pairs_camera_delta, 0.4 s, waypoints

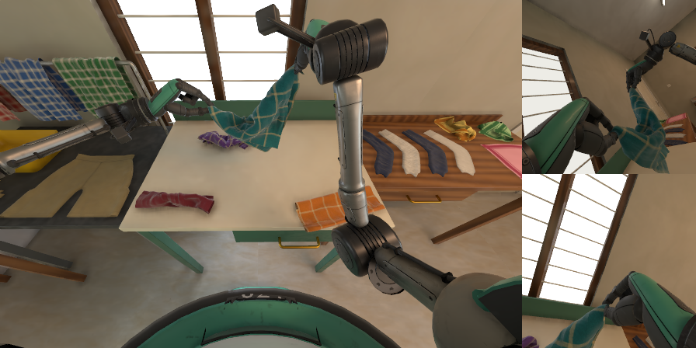R 85 -249 401, -18 -1 98, 30 -95 4, 0, tips 14 41 125, 18 53 126, 6 45 63, -10 43 56, -22 41 51. L -142 -180 468, 83 11 54, -42 77 48, 0, tips 16 -40 123, 16 -55 124, 7 -45 63, -10 -43 56, -22 -42 51. Base. Head 0 48. Camera 1394, 0 -64 -77

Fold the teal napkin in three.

R: position x=-14 y=-20 z=-24 rotation rx=+1.5 ry=+10.0 rz=-7.5 thumb thumb_x=+2 thumb_y=+14 thumb_z=-5 index index_x=+1 index_y=-15 index_z=-6 middle middle_x=+0 middle_y=+0 middle_z=+0 ring ring_x=+0 ring_y=+0 ring_z=+0 little little_x=+1 little_y=+0 little_z=+1 | L: position x=+19 y=+26 z=+33 rotation rx=-7.0 ry=-3.6 rz=+1.7 thumb thumb_x=+0 thumb_y=-6 thumb_z=-3 index index_x=+1 index_y=+8 index_z=-3 middle middle_x=+0 middle_y=+0 middle_z=+0 ring ring_x=+0 ring_y=+0 ring_z=+0 little little_x=+1 little_y=+1 little_z=+1 | base forward=+0 left=+0 turn_left=+0.0
